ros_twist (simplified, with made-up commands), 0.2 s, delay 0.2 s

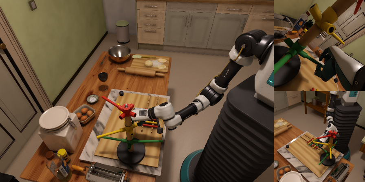R 499 -407 899, 21 -37 -90, 74 -55 40, 6, tips 18 31 106, 18 60 108, 7 45 63, -10 43 56, -22 42 51. Base. Camera 802 108 1712, -40 -61 -69, -82 58 -3

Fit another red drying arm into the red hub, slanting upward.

twist: {linear: {x: -0.117, y: -0.031, z: 0.031}, angular: {x: 0.41, y: -0.11, z: -0.83}}
gripper: {position: 0.011}
thumb: {thumb_x: 0.000, thumb_y: 0.000, thumb_z: 0.000}
index: {index_x: 0.000, index_y: 0.000, index_z: 0.000}
middle: {middle_x: 0.000, middle_y: 0.005, middle_z: 0.016}
ring: {ring_x: -0.002, ring_y: 0.002, ring_z: 0.008}
little: {little_x: 0.000, little_y: -0.004, little_z: 0.007}
cmd_vel: {linear: {x: 0.000, y: 0.000}, angular: {z: 0.00}}
